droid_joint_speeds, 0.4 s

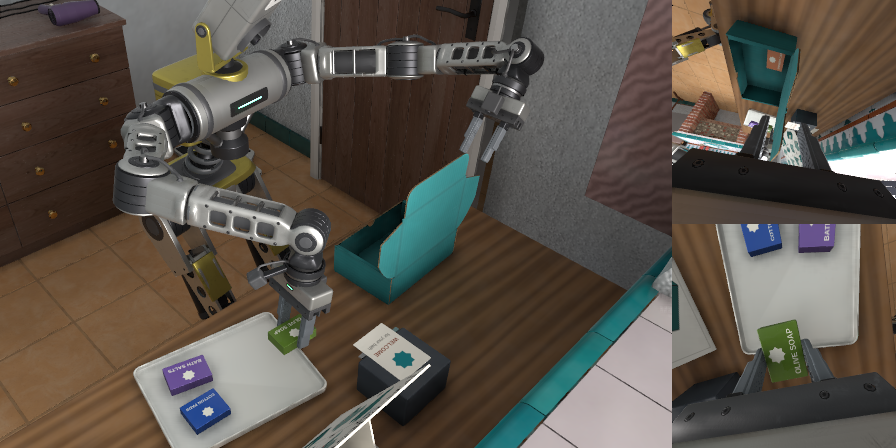R joints 107 44 -114 75 -83 89 -50, 526 -333 85, -4 -17 -99, -98 21 0, 48. L joints 103 16 -72 23 -66 104 -76, 597 150 260, -5 -62 -79, 100 -7 0, 40. Torso joints 331. Base. Camera 1043 -920 928, -47 64 -61, 79 61 3

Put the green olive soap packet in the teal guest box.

[0.17, -0.22, 0.09, 0.54, 0.16, 0.08, 0.53, 0.60, 0.00, -0.01, 0.00, -0.01, 0.00, 0.00, 0.00, 0.64, -0.001, 0.000, 0.000, 0.000]
